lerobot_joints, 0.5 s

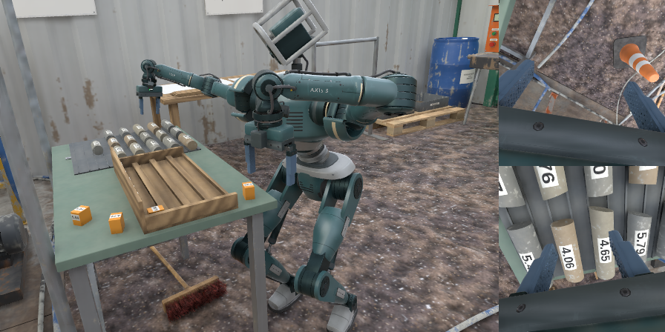R joints 89 109 -65 62 -97 104 -123, 162 -762 123, 13 -4 -99, 96 -26 13, 64. L joints 120 46 -105 91 111 -97 43, 479 251 163, 0 0 -100, 0 100 0, 110. Torso joints 247. Base. Camera 1097 785 507, -67 -65 -37, -68 73 -5
{"right_j1.pos": 89.0, "right_j2.pos": 109.0, "right_j3.pos": -65.5, "right_j4.pos": 61.8, "right_j5.pos": -97.1, "right_j6.pos": 104.4, "right_j7.pos": -122.5, "right_grip.pos": 58, "left_j1.pos": 120.3, "left_j2.pos": 46.4, "left_j3.pos": -104.9, "left_j4.pos": 91.0, "left_j5.pos": 110.7, "left_j6.pos": -97.1, "left_j7.pos": 43.1, "left_grip.pos": 100, "t1.pos": 247.1, "forward.pos": 0.0, "left.pos": 0.0, "turn_left.pos": 0.0}

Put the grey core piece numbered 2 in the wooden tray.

{"right_j1.pos": 89.0, "right_j2.pos": 109.2, "right_j3.pos": -65.3, "right_j4.pos": 62.1, "right_j5.pos": -97.1, "right_j6.pos": 104.5, "right_j7.pos": -122.3, "right_grip.pos": 58, "left_j1.pos": 120.3, "left_j2.pos": 46.6, "left_j3.pos": -104.9, "left_j4.pos": 91.1, "left_j5.pos": 110.6, "left_j6.pos": -97.1, "left_j7.pos": 43.0, "left_grip.pos": 100, "t1.pos": 247.1, "forward.pos": 8.8, "left.pos": -43.9, "turn_left.pos": -4.6}
